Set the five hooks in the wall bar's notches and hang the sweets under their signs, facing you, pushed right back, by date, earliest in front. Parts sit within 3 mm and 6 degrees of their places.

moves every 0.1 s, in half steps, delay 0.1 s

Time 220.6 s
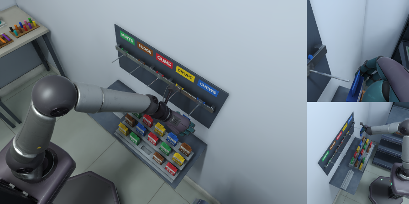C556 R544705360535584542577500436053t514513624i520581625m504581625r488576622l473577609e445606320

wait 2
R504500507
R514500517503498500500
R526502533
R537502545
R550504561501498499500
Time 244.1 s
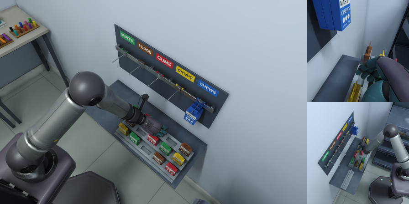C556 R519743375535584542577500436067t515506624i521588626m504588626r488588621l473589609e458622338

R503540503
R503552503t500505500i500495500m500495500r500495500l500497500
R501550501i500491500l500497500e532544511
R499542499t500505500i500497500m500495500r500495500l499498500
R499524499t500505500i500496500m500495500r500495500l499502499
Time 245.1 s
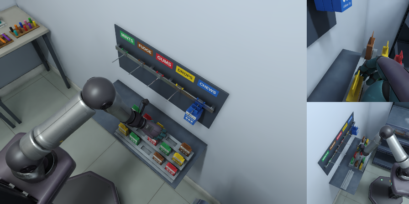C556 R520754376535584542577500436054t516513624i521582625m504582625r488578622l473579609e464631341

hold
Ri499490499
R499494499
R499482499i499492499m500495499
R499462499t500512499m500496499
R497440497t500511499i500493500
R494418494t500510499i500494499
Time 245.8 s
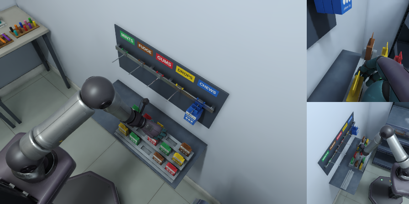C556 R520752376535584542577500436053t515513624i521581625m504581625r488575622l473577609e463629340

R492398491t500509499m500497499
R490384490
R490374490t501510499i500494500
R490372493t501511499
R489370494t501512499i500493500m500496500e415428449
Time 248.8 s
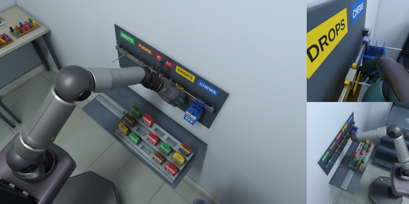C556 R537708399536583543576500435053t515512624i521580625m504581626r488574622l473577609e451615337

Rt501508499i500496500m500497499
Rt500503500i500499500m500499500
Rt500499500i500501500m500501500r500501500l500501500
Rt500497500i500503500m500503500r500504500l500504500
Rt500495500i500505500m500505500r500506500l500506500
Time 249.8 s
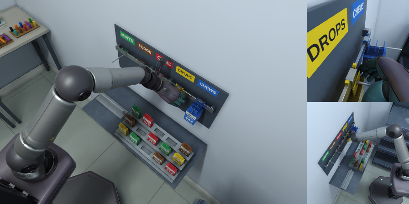C556 R537708399536583543576500435068t515505624i521588625m504588626r488588622l472589609e451615337

R497496497
R492488491
R485478481499500501500
R473470465
R460468450499498501500
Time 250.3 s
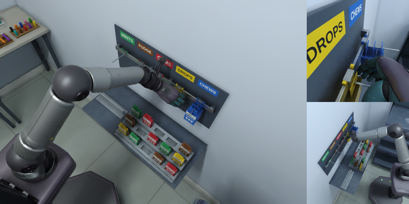C556 R536706397536583542576500435068t515505624i521588625m504588626r488588622l472590609e450614336

R442476431499498501500
R427488415
R423500399
R429510391
R459526384
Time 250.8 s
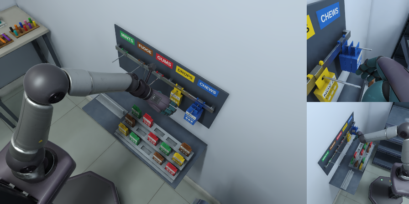C556 R524703381535584542577500436067t515505624i521588625m504588626r488588622l472590609e439604328

R494542384
R529556389
R552562395
R562566400e564530477
R566566401e573538469
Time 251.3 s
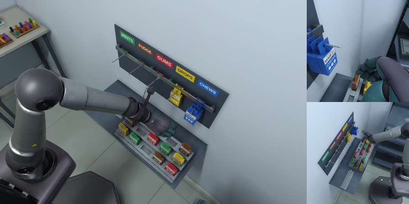C556 R526712359535584542577500436067t515505624i521588625m504588626r488588622l472590609e437602322

R566570404e580544459
R564576408e583552454
R556590422e589566448
R545604437
R531614460
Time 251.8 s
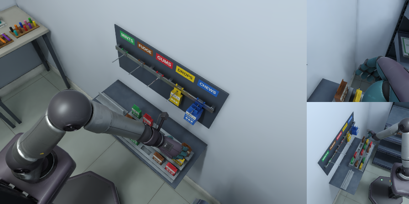C556 R539729340534584542577500436067t515505624i521588625m504588626r488588622l472590609e454612314

R519614479
R507594493
R501566499
R497536500
hold
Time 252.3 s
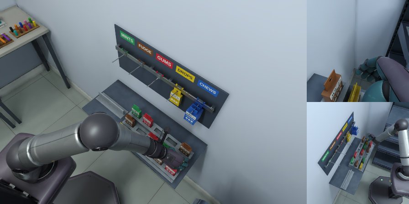C556 R543749337535584542577500436067t515505624i521588625m504588626r488588622l472590609e470628308

hold
hold
hold
R499510501
R500522503
R501540504
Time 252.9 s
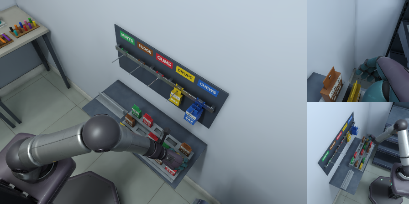C556 R543751337535584542577500436067t515505624i521588625m504588626r488588622l472590609e471630308

R501550504t500506500i500494500m500495499r500495500l500495500
R500552503
R500542500t500506500i500494500m500495500r500495500l500495500
R497526500t500505500i500496500m500495500r500495500l500496500
Rt500503500i500498500m500499500r500494500l500495500
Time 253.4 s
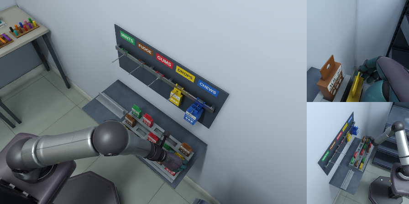C556 R544761338535584542577500436057t515511624i521582625m504583625r488583622l472584609e476638308

Rt500508500i500496500m500499500
Rt500514499i499493500m500498500
Rt500514499
R499500499t500514498i499491499m500495499r500498500l500498500
Ri500490499m500494499r500497500
Rl500498500
R499492499
R499476499t500514499
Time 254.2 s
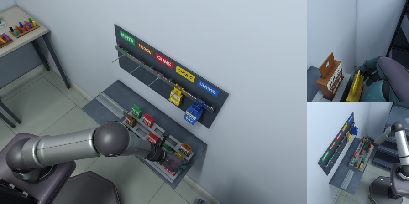C556 R544761338535584542577500436053t515513624i521581625m504582625r488576622l472578609e477640308

R499450499e479460498
R497424500e463438499
R497396500
R497376500t501512499i499492500m500496500
R494362506t501511499i499493500
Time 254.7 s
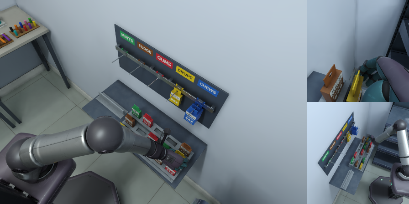C556 R544751337535584542577500436053t515513624i521581625m504582625r488575622l472578609e471631308

R487358515t501510499m501497500
R471368536i500493499
R452388563e404424553
R433412586e413440550
R424430600
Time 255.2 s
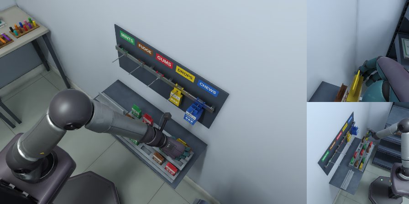C556 R540724342535584542577500436053t515513624i521581625m504582625r488575622l472578609e452611316

R418442606m500497499
R417448607
R424450609
R438452609
R461458595
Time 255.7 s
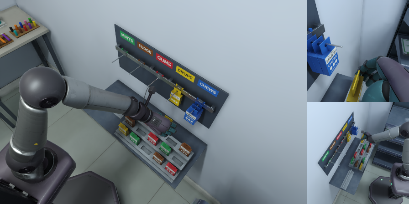C556 R524711364535584542577500436053t515513624i521581625m504582625r488575622l472578609e437603324

R488470575t501511499m500496500
R505482548
hold
hold
hold
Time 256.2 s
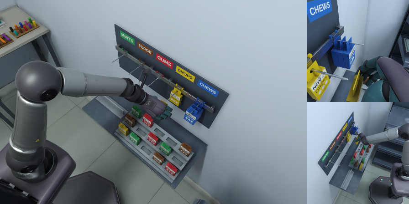C556 R521705379535584542577500436053t515513624i521581625m504582625r488575622l472578609e436603328

hold
R508498506t501510499m500497499
R515500513500502503500
R523502525t501509499
R530502532499504501500t501510499
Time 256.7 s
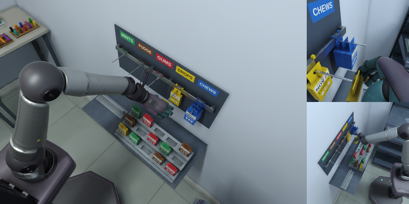C556 R522705381534584542576501436053t515513624i521581625m504582625r488575622l472578609e437603328

R540504545
R547504555499502501500t501512499m500496500
R544504552t501513499i500492500
R536504543
R525504529i500492499
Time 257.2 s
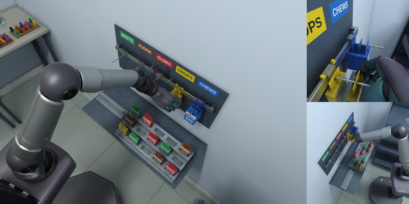C556 R531707391534585540575501434053t516513624i521581626m504582625r488575622l472578609e444609334

R517506520t500511499
hold
R503502506
Rt500510499i500494500m500497499
Rt500509499
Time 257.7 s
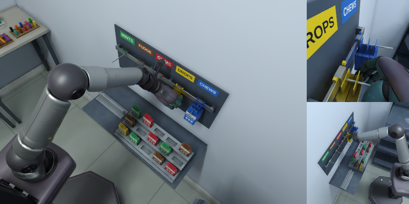C556 R534708394534585540575501434053t515513625i521581625m504582626r488575622l472578609e448612336

hold
Rt501510499i500493499
Rt500507500i500496500m500498500
Rt500501500i500499500m500499500
Rt500498500i500502500m500502500r500502500l500502500
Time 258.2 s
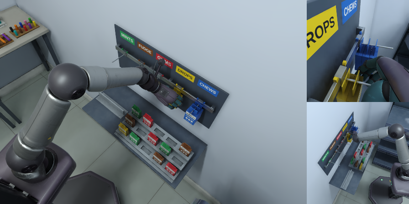C556 R534708395534585540575501434054t515513625i522581626m504582625r488575622l472578609e448612336

Rt500496500i500504500m500504500r500504500l500504500
Rt500493500i500507500m500507500r500511500l500510500
Rr500512500l501509500
Rt500496500i499503500m500502500l501505500
Rt500499500
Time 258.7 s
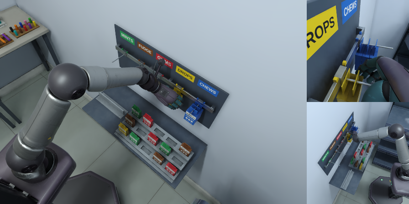C556 R534708395534585540575501434068t515506625i522588626m504589625r488586622l472588609e448612336

Rl500501500
Rt500501500
R496494496
R490484487501498499500l500501500
R478474474
R464468457502496496500
R448472439
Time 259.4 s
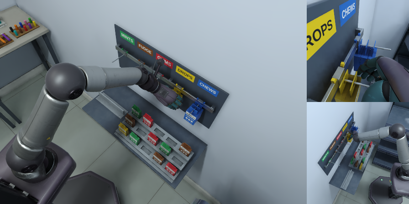C556 R533706393534585541576501435067t515506625i521588626m504588625r488589622l472590609e446611335

R431484419
R413498412
R396516420
R383532441
R376548472
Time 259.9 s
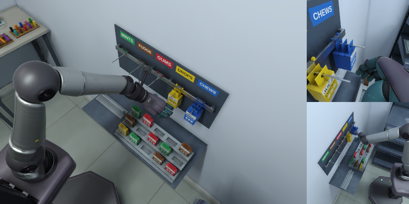C556 R518703378535584542577500436067t515506625i521588626m504588625r488589622l473590609e433601327

R376558494
R375562511
R377564518e506510533
R375566520
R379570518
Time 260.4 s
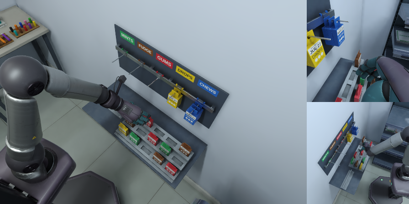C556 R493715376535584542577500436067t515506625i521588626m504588625r488589622l473590609e428600329

R386580517
R403594515
R429612513
R454626510
R477630505
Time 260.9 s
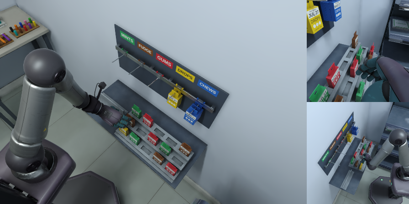C556 R471733380535584541577500436067t515506625i521588626m504588625r488589622l473590609e434609346

R491620503
R497596500
R499564499
R500534497
hold
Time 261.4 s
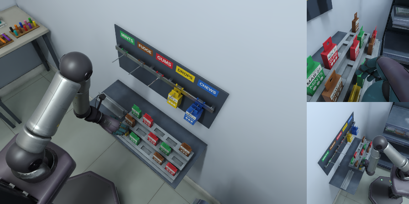C556 R468755381535584542577500436067t515506625i521588626m504588625r488589622l473590609e444629364

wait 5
R501498499
hold
hold
hold
R501510499e511514503
R503524500
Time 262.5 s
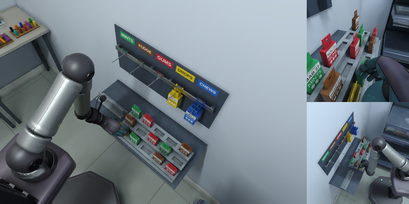C556 R468757381535584542577500436067t515506625i521588626m504588625r488589622l473590609e444631365

R503542503
R503552503t500504500i500496500m500495500r500495500l500496500
R501550501
R501542499i500496500m500495500r500495500l500496500
R500526497t500504500i500496500m500495500r500495500l500496500
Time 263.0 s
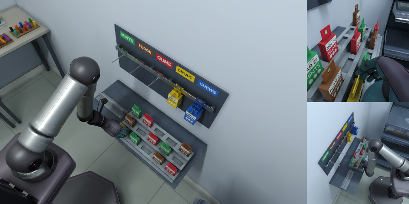C556 R469765382535584542577500436061t515508625i521585626m504584625r488585622l473586609e448639369

Rt500504500i500496500
Ri500496500
Rt500502500i500499500m500499500r500496500l500496500
Rt500507499i500497499m500498499
Rt500513498i500495499m500496499
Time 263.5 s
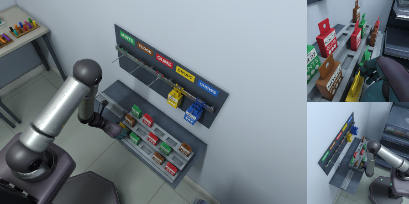C556 R469768382535584542577500436055t515511625i521582626m504581625r488579622l473580609e448642371

Rt500514498i500494499
Rt500515499i500492500m500493500r500497500l500497500
R501492499i500491500
R501476499m500493499
R500454500t500513498i500492499
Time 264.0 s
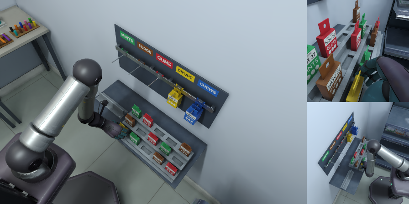C556 R469768382535584542577500436052t515513624i521581626m504581626r488575622l473577609e448642371

R499428499t501511499i500494499m500495499
R499402499t500509499i500495499
R500380497t500508499m500496499
R500364497i500496500
R503358497t500508499
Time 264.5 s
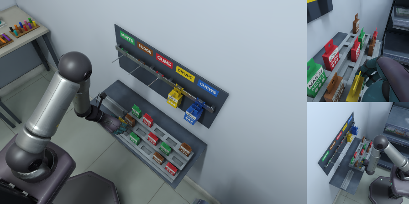C556 R469750382535584542577500436053t515512624i521580625m504580625r488575622l473576609e443627362

R514360495t501509499
R536368491t501510499i500495499
R565386487t501511499m500495499
R595410481i500494499
R617430477i500494500e490474429
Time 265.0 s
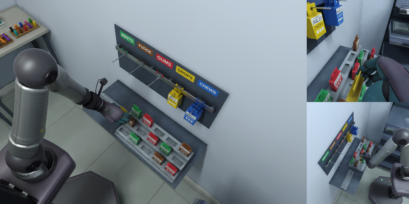C556 R476723381535584542577500436053t515512624i521580625m504580625r488575622l473576609e430604340

R628444475i500495500
R632448473
R635450473
R632452479
R629454490
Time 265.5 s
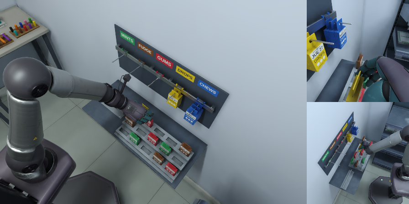C556 R502712376534584542577500436053t515512624i521580625m504580625r488575622l473576609e430600328

R609460504
R579470516t500510500
R546482519
hold
hold
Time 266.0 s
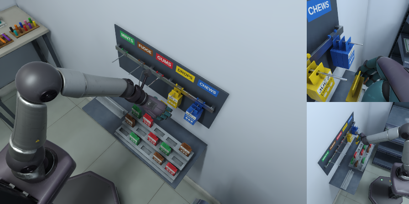C556 R521705378534584542577500436053t515512625i521580625m504580625r488575622l473576609e435602327

hold
hold
Rt500509499m501496499
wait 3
Rt500511499m500495499
hold
hold
R506500506500498500500
R514502517499496501500
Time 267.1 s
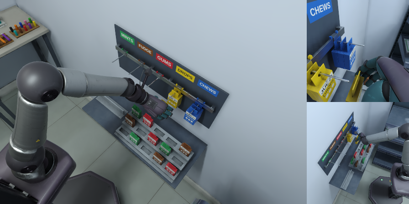C556 R521705379535584542577500436053t515512624i521580625m504580625r488575622l473576609e436603328

R525502529500496503500
R532502536498496504500
R536504540
R534504542
R527506535
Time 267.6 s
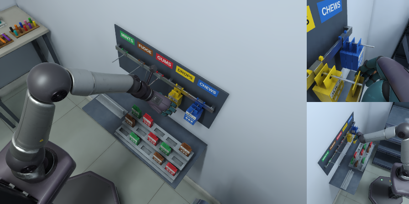C556 R526706385532585542578501438053t515512624i521580625m504580625r488575622l473576609e441606330

R521506525
hold
hold
R500498500
hold
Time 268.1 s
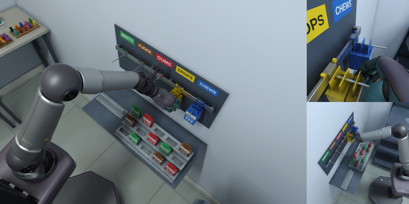C556 R531707390532585542578501438053t515512624i521580625m504580625r488575622l473576609e445609333

hold
Rt500505500i500497500m500498500
R499498499t499500500i500499500m500499500
Rt500498500i500502500m500502500r500502500l500502500
Rt500496500i500504500m500504500r500505500l500505500
Rt500494500i500508500m500508500r500513500l500512500
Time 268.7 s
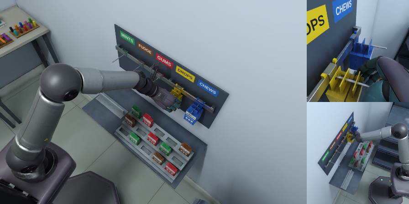C556 R531707390532585542578501438056t515510624i521582625m504581625r488575622l473577609e445609333

Ri500506500m500506500r500512500l501509500
Rt500497500i500503500
Rl500502500
Rt500501500
R499498499l499502499
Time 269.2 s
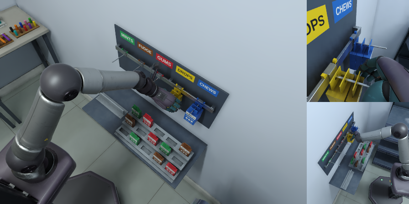C556 R531707390532585542578501438068t515505625i521588625m504588625r488588622l473589609e445609333

R494492494
R489484488501502499500
R478474474502504496500
R464470460502504496500
R448476442
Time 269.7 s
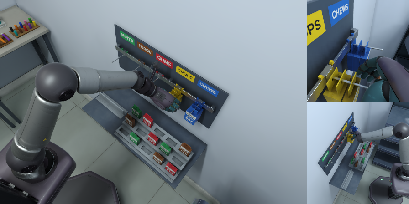C556 R529705388534584542578500437067t515506625i521588625m504588625r488588622l473586610e443608332

R431492428501502499500
R419518436
R416550461
R422576500
R431594530
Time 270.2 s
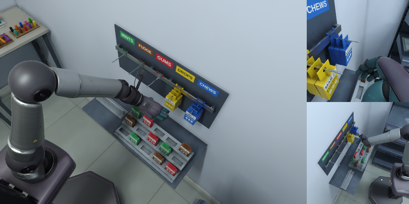C556 R514707377535584542577500436067t515506625i521588625m504588625r488588622l473586610e433601327

R441604548e552544563
R449610551
R462614544
R474616536
R485604525
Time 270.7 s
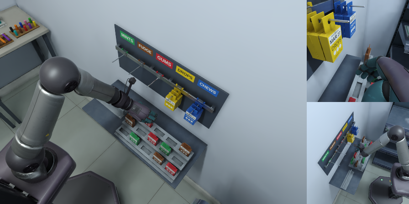C556 R504729386535584542577500436067t515506625i521588625m504588625r488588622l473586610e442610340

R491580514
R497550506
R499524501
hold
hold
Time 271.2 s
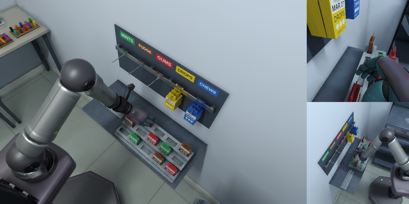C556 R502743389535584542577500436067t515506625i521588625m504588625r488588622l473586610e450621349

hold
R501510499
R503524500
R503542503
R504552504t500504500i500495500m500495500r500495500l499500499
R501550501
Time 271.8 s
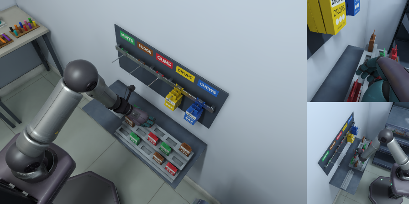C556 R503746389535584542577500436067t515506625i521588625m504588625r488588622l473586610e452624351

R500542500t500504500i500495500m500495500
R499524499t500504500i500495500m500495500r500495500
R499512499t500504500
Rt500504500
Rm500499500r500495500l500495498
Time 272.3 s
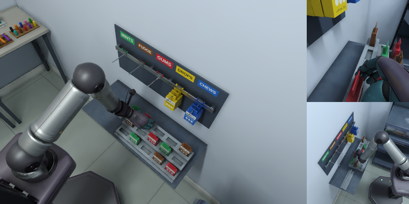C556 R503754390535584542577500436056t515511625i521581625m504581625r488581622l473583611e455630355

Rt500508500i500496500m500498500
Rt500514498i500493499m500496499
Ri500492499l499500499
Rt500514498i499491499m500494499r499498500l499499500
R500492497i499490499
R500480497m500494499
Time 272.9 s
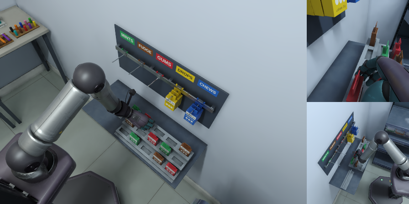C556 R503754390535584542577500436053t515513624i521581625m504581625r488576622l472578609e455631355

R500460497i500491499r500499500
R496440496t501512499
R494416494t501511499i500492499e467438460
R492396491t501510499m500495499e455424447
R489380491i500494500
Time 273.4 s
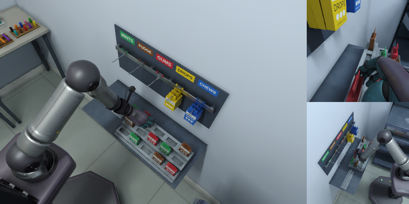C556 R503746389535584542577500436052t515513624i521580625m504581625r487574622l472577609e451624351

R483372494t500510500m500496500
R474372505
R467376515
R468386528t501509499
R476400539
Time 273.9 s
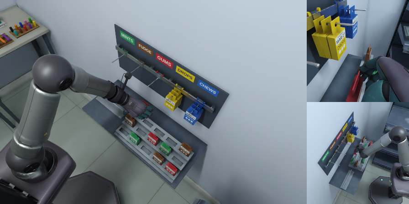C556 R499720389535584542577500436053t515512625i521580625m504581626r487574622l472577609e437607338

R491424542t501508499i500495500
R505450540t500508499m500497499
R512474530
Rt500509499
hold
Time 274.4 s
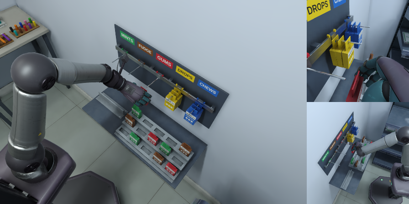C556 R497706397535584542577500436053t515512624i521580626m504580625r487574622l472577609e431602334

Rt500510499i500494499m500496499
R500498497
hold
hold
Rt501511500
